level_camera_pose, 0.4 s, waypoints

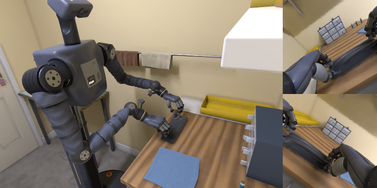R 77 591 727, 38 92 -4, 86 -37 -36, 19, tips 15 30 124, 21 64 125, 4 64 125, -13 65 122, -27 67 110. L 175 590 902, 24 92 -30, -77 37 52, 19, tips 15 -30 124, 21 -64 125, 4 -64 125, -12 -65 122, -28 -67 109. Base. Camera 768, -4 44 90, 100 8 0
R519648432538592496586463464019t500500500i500500500m500500500r500500500l500500500 L544647476524592470423537552019t500500500i500500500m500500500r500500500l500500500 B500500500

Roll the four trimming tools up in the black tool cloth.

R519642432538592496586463464021t500499500i500501500m500501500r500501500l500501500 L543641476524592470423537552022t500501500i500498500m500499500
